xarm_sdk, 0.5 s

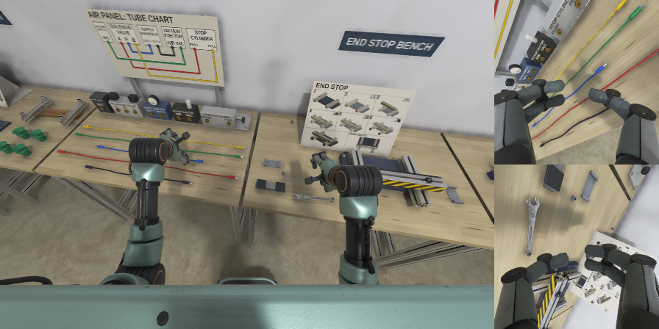R 483 -248 1035, 63 -2 -78, 75 29 60, 21, tips 0 -19 130, 12 19 130, -12 18 131. L 590 250 1038, 69 2 -72, -60 -53 -60, 32, tips 0 25 130, 12 -24 130, -12 -24 131. Base. Head 0 54. Camera 125 -1 1572, 58 0 -81, 0 -100 0
right.set_servo_cartesian([482.8, -247.6, 1034.7, 142.3, 11.3, 102.6])
right.set_gripper_position(139)
right.move_thumb(0.0, -19.4, 129.7)
right.move_index(11.5, 18.5, 130.3)
right.move_middle(-11.5, 18.1, 130.8)
left.set_servo_cartesian([589.7, 250.4, 1037.6, -140.4, -20.6, -65.1])
left.set_gripper_position(213)
left.move_thumb(0.0, 24.9, 129.8)
left.move_index(11.5, -23.8, 130.4)
left.move_middle(-11.5, -23.8, 130.7)
base.move(0.0, 0.0, 0.0)
head.move(-0.1, 54.3)

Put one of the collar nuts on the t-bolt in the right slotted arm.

right.set_servo_cartesian([525.3, -216.1, 985.7, 156.3, -3.8, 79.8])
right.set_gripper_position(185)
right.move_thumb(0.0, -22.9, 129.7)
right.move_index(11.5, 22.0, 130.3)
right.move_middle(-11.5, 21.5, 130.8)
left.set_servo_cartesian([590.1, 251.1, 1037.0, -140.4, -20.7, -65.1])
left.set_gripper_position(214)
left.move_thumb(0.0, 24.8, 129.8)
left.move_index(11.5, -24.1, 130.3)
left.move_middle(-11.5, -24.1, 130.6)
head.move(-0.2, 54.3)
